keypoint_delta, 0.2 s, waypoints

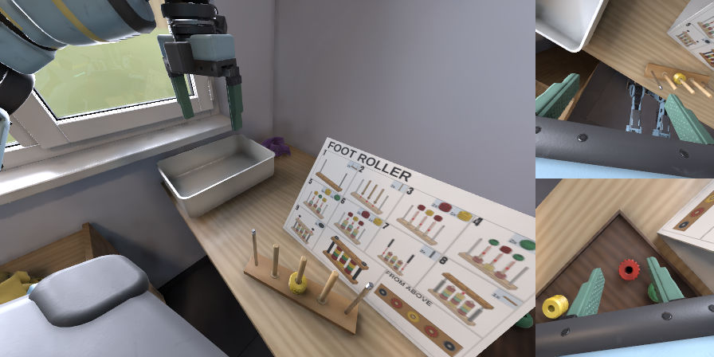R 395 372 -28, -43 90 -7, -18 -1 98, 56. L -108 121 335, 0 100 0, 88 0 -48, 110. Base. Head 28 39. Camera 1238, 0 63 78, 100 0 0

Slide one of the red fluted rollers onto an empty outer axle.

R501526501504500497502501497 L500500500
